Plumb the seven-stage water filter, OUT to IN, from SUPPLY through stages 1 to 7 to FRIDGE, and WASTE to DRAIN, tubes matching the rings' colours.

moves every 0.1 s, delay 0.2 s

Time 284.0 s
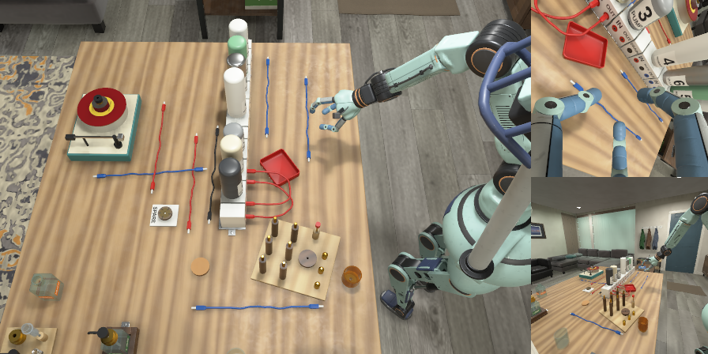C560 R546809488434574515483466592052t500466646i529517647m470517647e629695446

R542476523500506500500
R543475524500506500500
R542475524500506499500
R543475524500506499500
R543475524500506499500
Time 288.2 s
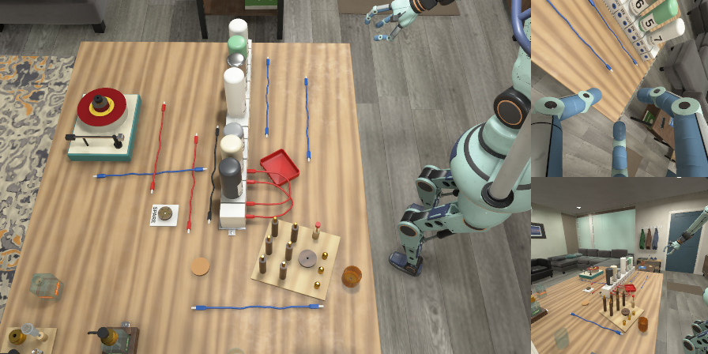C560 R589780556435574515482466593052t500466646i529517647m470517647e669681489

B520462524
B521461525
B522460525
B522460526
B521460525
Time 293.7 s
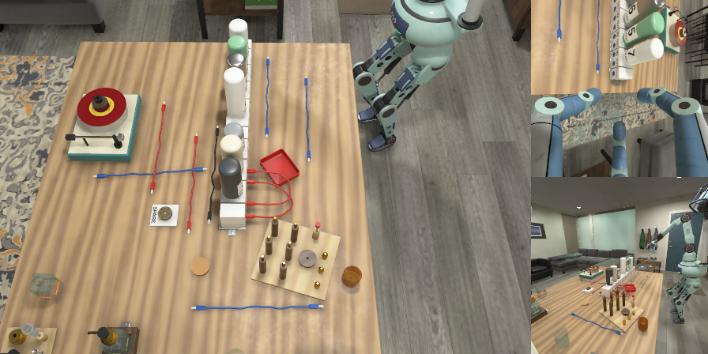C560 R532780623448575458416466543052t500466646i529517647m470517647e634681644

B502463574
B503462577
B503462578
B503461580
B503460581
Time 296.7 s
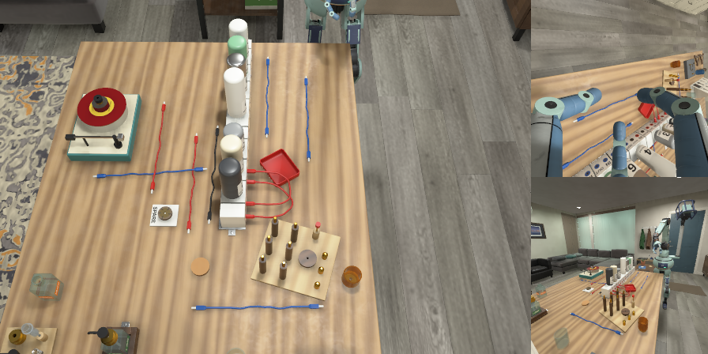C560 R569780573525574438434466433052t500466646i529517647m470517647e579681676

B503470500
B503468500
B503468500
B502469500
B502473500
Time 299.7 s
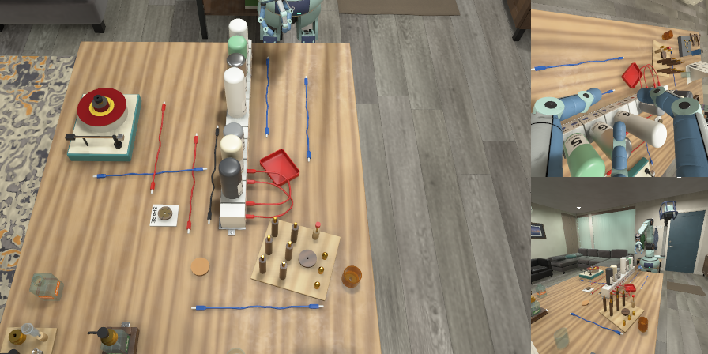C560 R513780555525574438434466433052t500466646i529517647m470517647e524681658

R465502491490506496500
R455503489486508496500
R449503488484510496500
R445503487483510496500
R445503486483510497500
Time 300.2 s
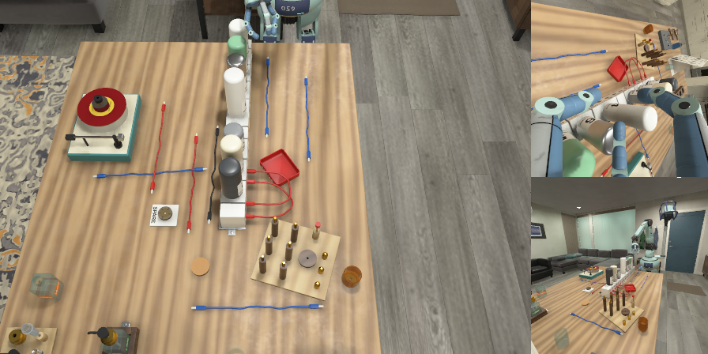C560 R498781550523562425426461445052t500466646i529517647m470517647e518683652

R445504486483510497500
R447504487483510498500
R447504487482511499500
R446504486483511499500
R450509487487509500500
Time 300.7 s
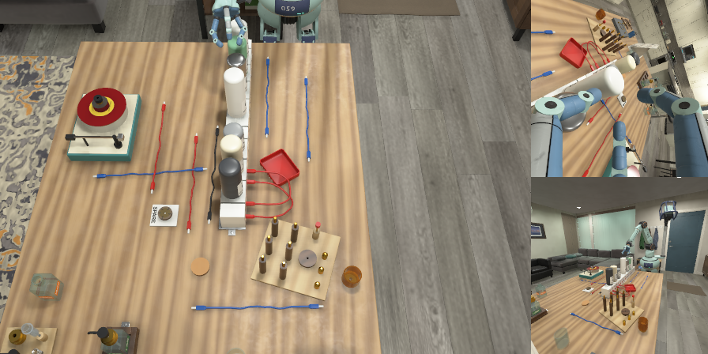C560 R468782543511535407416453473052t500466646i529517647m470517647e501692640

R454516489491508500500
R460526493499506500500
R464535495505505500500
R469541496510504499500
R471545497513504499500
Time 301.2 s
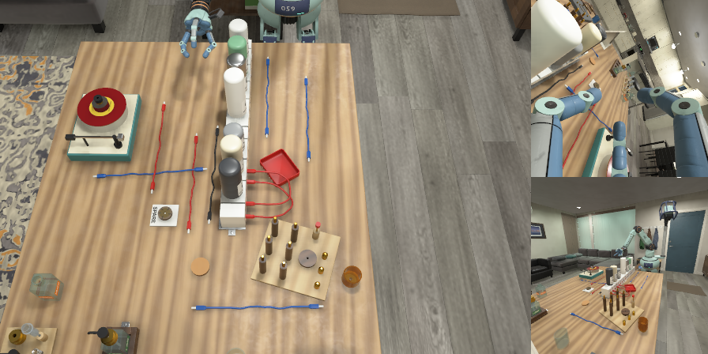C560 R441789537495517402413450496052t500466646i529517647m470517647e484707630

R470546498515504499500
R470545498514504498500
R469546498514504498500
R469547498515503498500
R470545498515503498500
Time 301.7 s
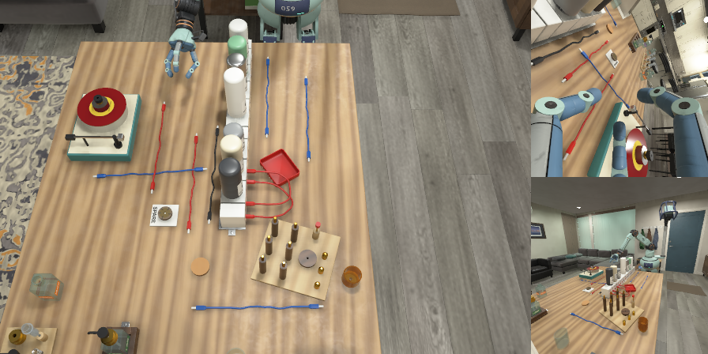C560 R424813535490538408412454491052t500466646i529517647m470517647e473720625

R471545498514504498500
R475543496514504498500
R481540495514503498500
R489533494512503498500
R495527494510503499500
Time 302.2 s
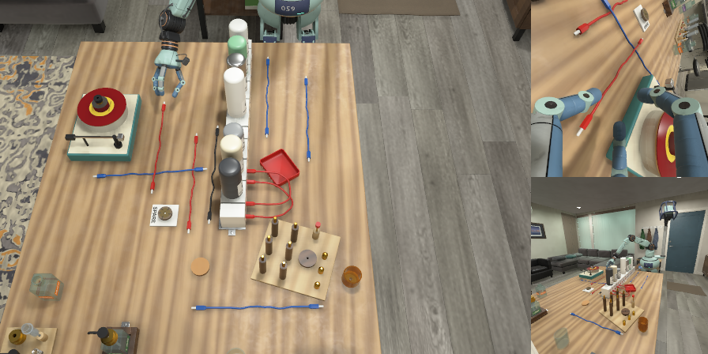C560 R408839534487562422409461484052t500466646i529517647m470517647e465738620

R498517496507502499500
R499510497505501499500
hold
hold
hold
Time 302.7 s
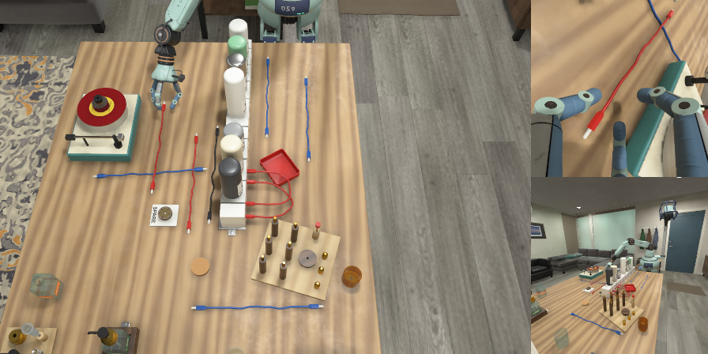C560 R405852532487574434408467481052t500466646i529517647m470517647e464749617

hold
R499502498t500506500i495497500m505497500
R499505496t500512500i490494500m510494500
R498509494t500504500i498499500m503499500
R497511492t500510497i486492495m514492495
R497511493t500504500i496498500m504498500
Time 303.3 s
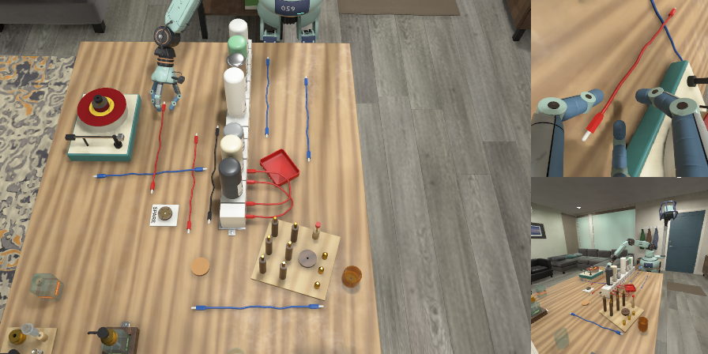C560 R405853531487574435408467481043t500471647i526515647m474515647e464750616

R498511495500501501500t500513495i484491493m516491493
R499507497t500523488i473484482m526485482
R499504498t500503499i495497498m505497498
Rt500491505i511506506m490506506
hold
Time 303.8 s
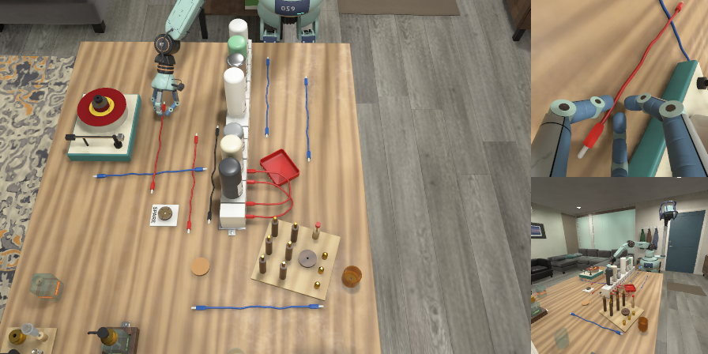C560 R403859528486574435408466482006t500487642i508505640m491505640e463757615

hold
R500501500
R500502500
R500503500
R500503500
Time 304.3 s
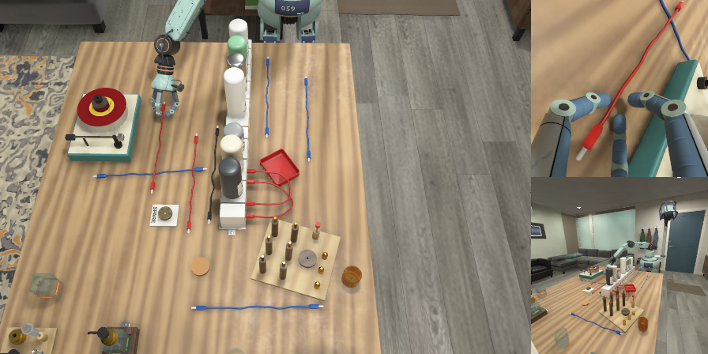C560 R403859528485574435408466482027t500478647i519511646m482511646e463758615

R500503500
R500503500
R500503500
R500500500
hold
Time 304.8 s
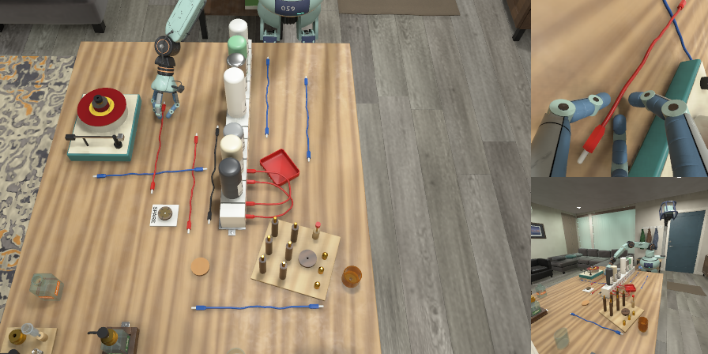C560 R403860528485574435408466482027t500478646i519511646m481511646e463759615

hold
hold
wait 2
R500501500t500504500i496498500m503498500
R500502500
R500503500t500504500i496498500m504498500
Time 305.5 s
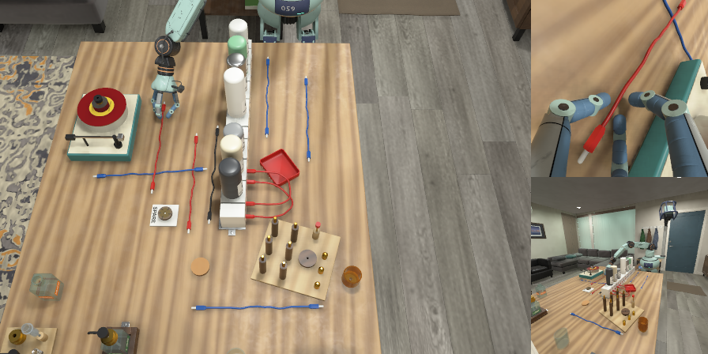C560 R403860528485574435408466482027t500479646i519511646m481511646e463759615

R500503500t500504500i496498500m504498500
R500503500t500504500i496498500m504498500
R500503500t500503501i496498500m504498500
R500504500t500503501i496498500m504498500
Rt500503501i496497500m504497500
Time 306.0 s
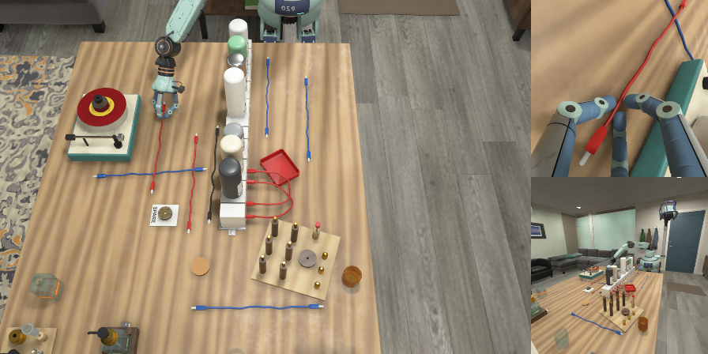C560 R403861528485574435408466482014t500487646i513508647m487508646e463760615

Rt500503501i496497500
R499503499t500503501i496497500m504497500
Rt500504501i495498500m504496500
Rt500505500i495498500m505496500
R500499500t500504500i495497500m500498499
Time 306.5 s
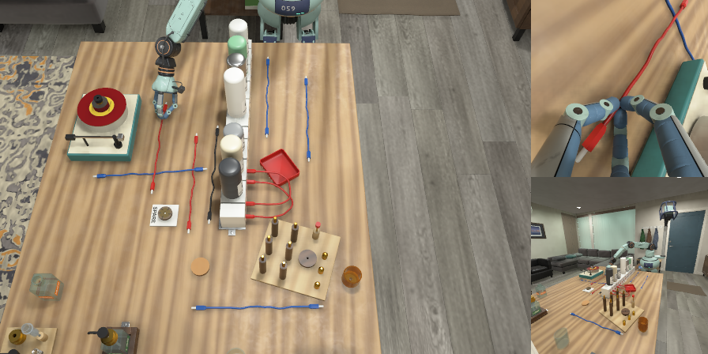C560 R403861528485574435408466482004t500492647i508504647m490507647e463760615

R500495499t500500499i494496499
R499486499t500503499m503496498
R500478500t500518490i480488485m522485486
R500472501t500531478i467481466m537477468
R500471500t500539466i460476448m544473449
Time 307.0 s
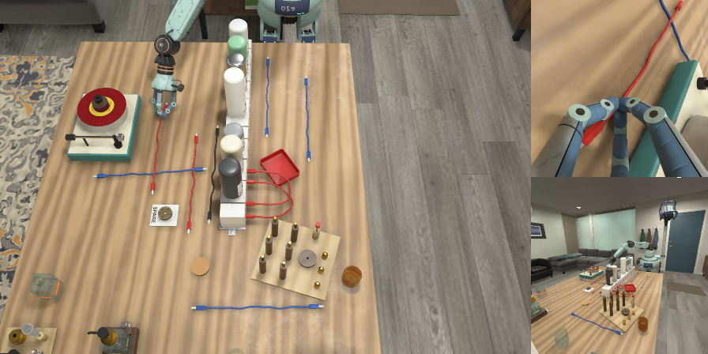C560 R403858528485574435408466482001t500492648i504503648m490507648e463758615

R500475500i462476450m543474450
R500482500i462476451
R500490500t500538467
hold
hold
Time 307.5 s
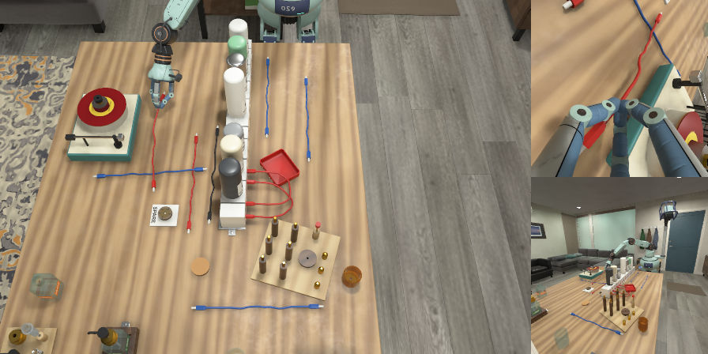C560 R403845528485574435408466482000t500494647i502503646m492506647e465747616

hold
R502495501499500500500
R504488501498500500500
R506476500496500501500
R509465500494499501500
R513455501492499501500
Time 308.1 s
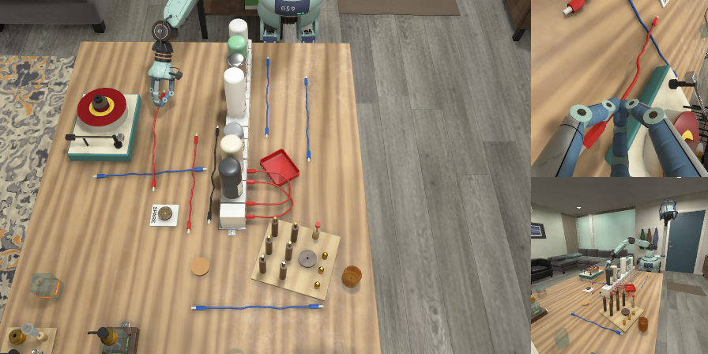C560 R404842528485573434408466482000t500494647i501503646m492506647e466744617

R515448501491500502500
R515446501491500502500
R515446500492499502500
R514448500492499502500
R515447500491500501500
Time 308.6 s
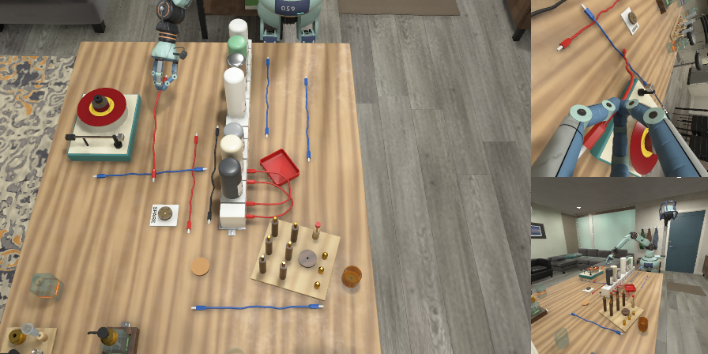C560 R411817528483562424409460488000t500494647i501503646m492506647e473725621

R515448500491500501500
R515447500491499502500
R515447500491499502500
R514446500491499502500
R515447500491500502500
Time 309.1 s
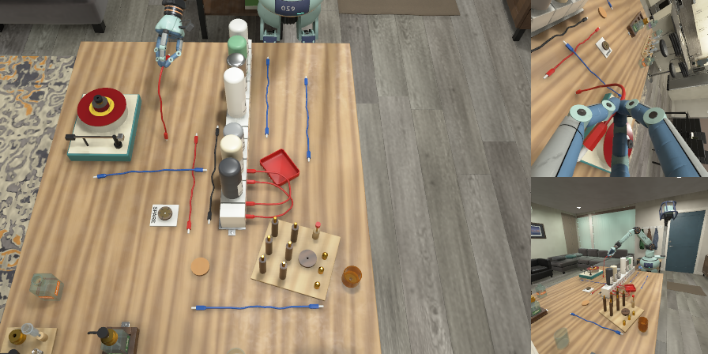C560 R418788528482549415410456494000t500494647i501503646m492506647e483708629

R515447500490500502500
R515446500490499502500
R514448500491499501500
R515446500491500502500
R515448500491500502500
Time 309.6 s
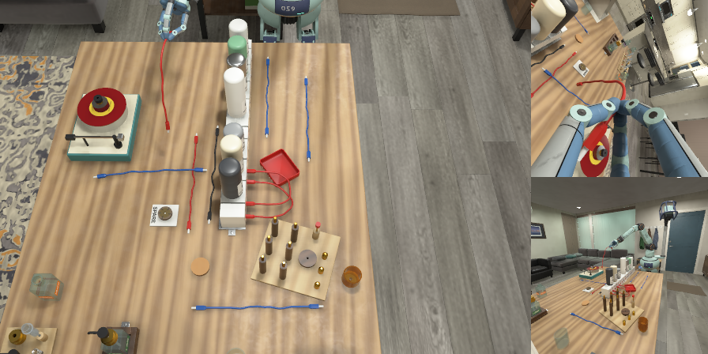C560 R426759528481532407412452501000t500494647i501503646m492506647e494696638

R515447500491499502500
R514448500491499502500
R516452500492500502500
R520458499493500501500
R527476498496499500500
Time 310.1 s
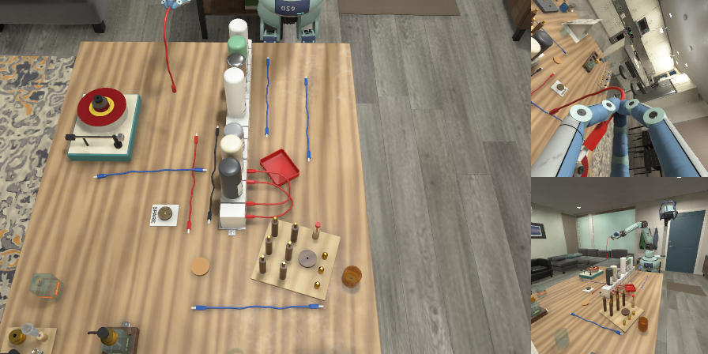C560 R434729527481516403414450509000t500494647i501503646m492506647e504688646

R534494498
R540510497503499500500
R546521496505498499500
R548526496506498499500
R548528496507498499500
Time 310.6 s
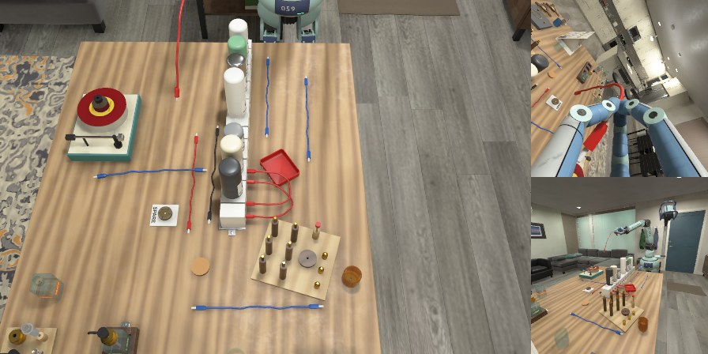C560 R450720526481512402414450510000t500494647i501503646m492506647e514683652

R548528496507498498500
R548527496507498498500
R548527495507498499500
R548528495507498499500
R547528496507498499500
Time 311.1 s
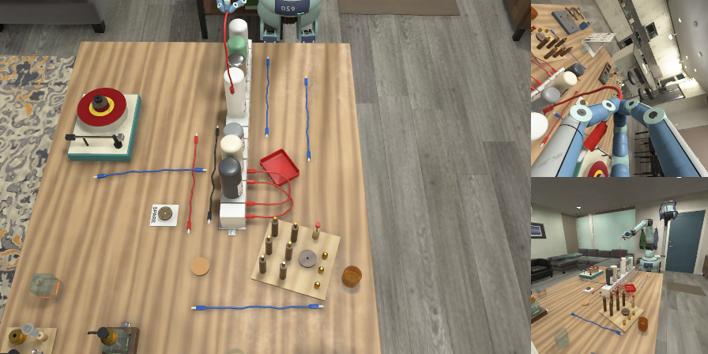C560 R477734524485524404413451502000t500494647i501503646m492506647e521682655

R548527496506498499500
R548527496506498498500
R549528496507499498500
R548527495507499499500
R548527495507498499500
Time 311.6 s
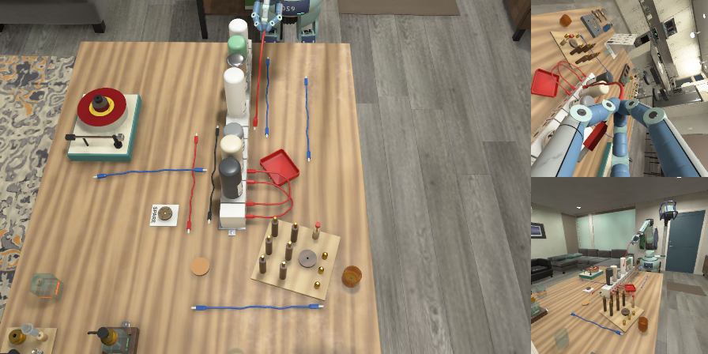C560 R503750522488536407412453493000t500494647i501503646m492506647e525682654

R547526496507498499500
R549528496507498499500
R549527495507498499500
R548527495507498499500
R547527496506499499500
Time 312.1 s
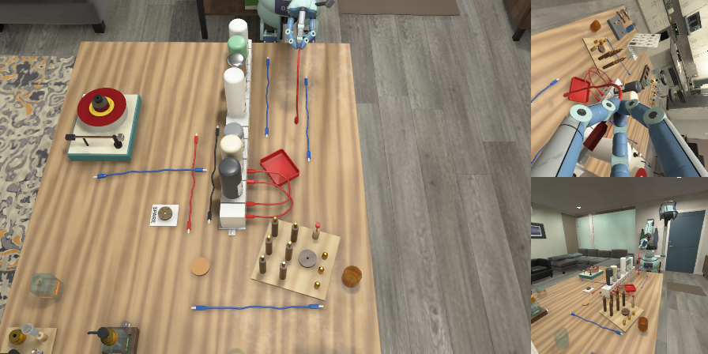C560 R529765520491548413411456485000t500494647i501503646m492506647e529684646

R544527496506499499500
R536525497505499499500
R527523498504499499500
R515521499
R506520499
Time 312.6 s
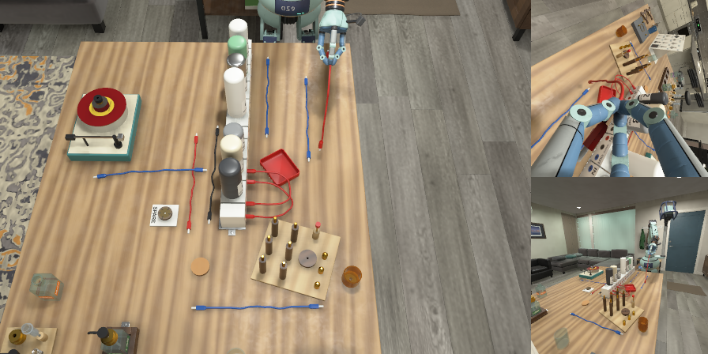C560 R554780518493558419411459478000t500494647i501503646m492506647e538690635

R501520499500499500500
R500520500
R500520502
R500522506501500500500
R500527513503500499500
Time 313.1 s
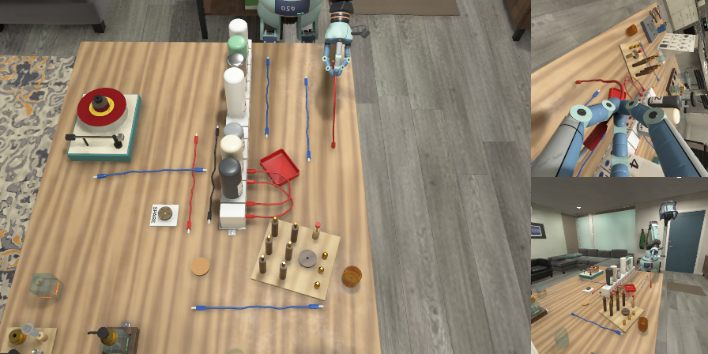C560 R558792518494559420411460477000t500494647i501503646m492506647e541695629

R500531521504500499500
R500535530504500500500
R500539536505500500500
R500540538507500499500
R500539537507500499500
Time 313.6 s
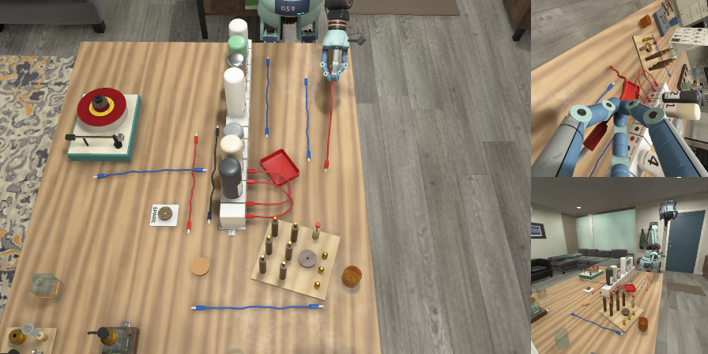C560 R558807527495563423411462475000t500494647i501503646m492506647e542698625

R500540537506500500500
R500539536506500500500
R500537532505500500500
R500535528504500500500
R501531522503500500500
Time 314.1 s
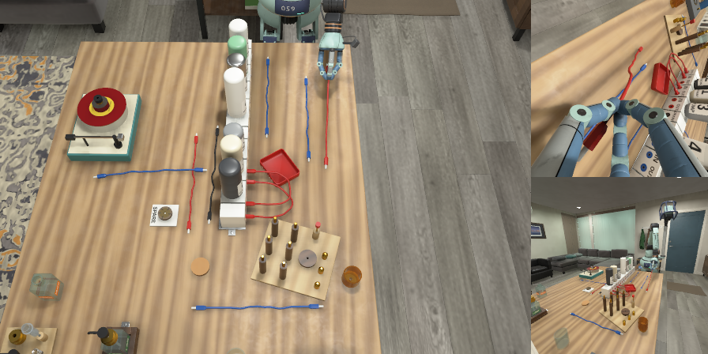C560 R558829548495571430411465471000t500494647i501503646m492506647e546703620

R500529518
R500527515
R500527514
R500527514
R500526514
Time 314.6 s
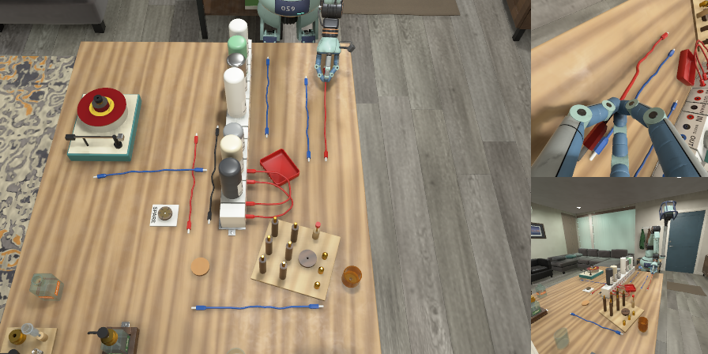C560 R558846560495574433411467469000t500494647i501503646m492506647e552713612

R500523513
R500519511500500499500
R500511506
hold
hold
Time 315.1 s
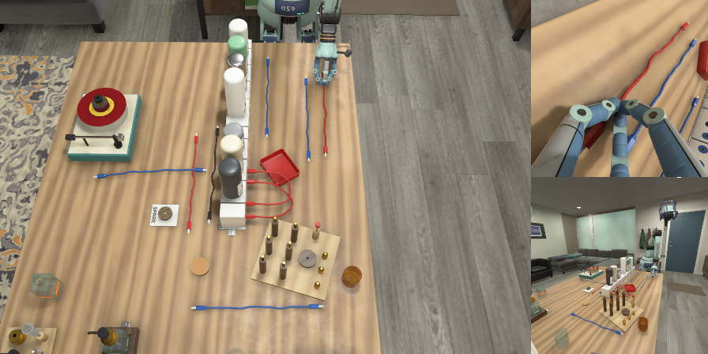C560 R558859567495574433411467469000t500494647i501503646m492506647e557725605

hold
hold
R500502501
R500505502
hold
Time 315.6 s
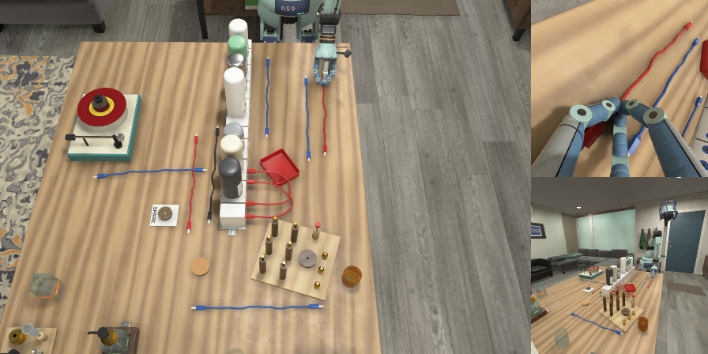C560 R558860567496574433411467469000t500494647i501503646m492506647e557726605

hold
Rt500535471i465478458m540476456
Rt500531477i469480467m537478465
Rt500528480i472482472m533480470
Rt500516488i483488483m523486481
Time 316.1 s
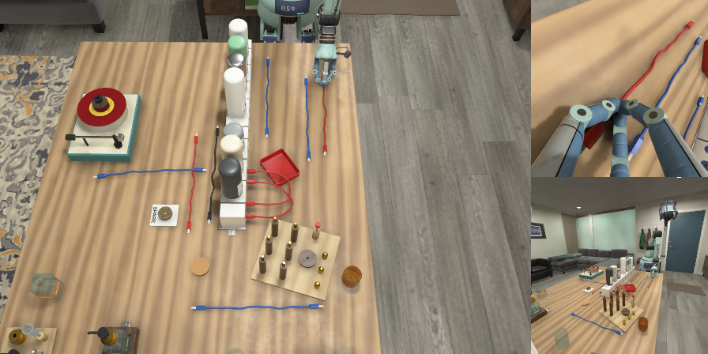C560 R558861568496574433411467469000t500494647i501503646m492506647e558727604

Rt500492497i508502497m499500495
Rt500479499i526513501m481510499
Rt500474500i529516502m477513500
Rt500472501i524513503m478513501
Rt500474502i511506501m483509502
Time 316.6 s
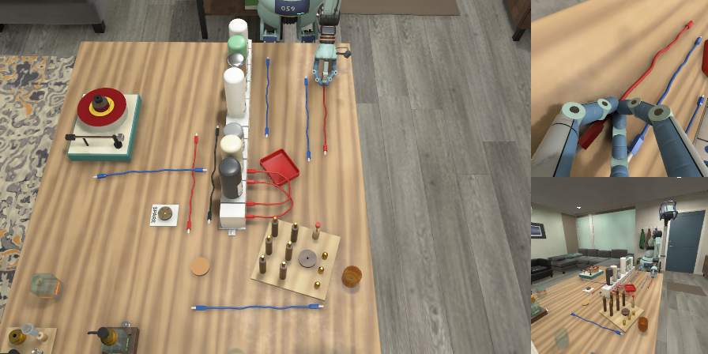C560 R558861568496574433411467469006t500488644i507504643m489506645e558727604

Rt500477502m486506502
Rt500479503m487504502
Rt500486504i498499500m492501502
Rt500500503i490494497m505494500
R501504501t500511499i479488491m517487494
